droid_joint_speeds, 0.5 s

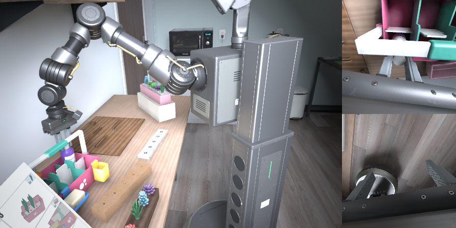R joints 97 53 -110 98 -75 2 134, 506 -416 36, 0 0 -100, 0 -100 0, 110. L joints 137 37 98 109 42 23 152, 189 694 137, 0 0 -100, -57 82 0, 25. Torso joints 634. Camera -721 677 604, 83 -39 -40, -44 -90 -4

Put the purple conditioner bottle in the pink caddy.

[0.01, 0.00, 0.00, 0.00, -0.01, 0.00, 0.00, 0.00, -0.01, 0.01, 0.02, -0.01, -0.01, -0.01, 0.01, 0.56, -0.003]
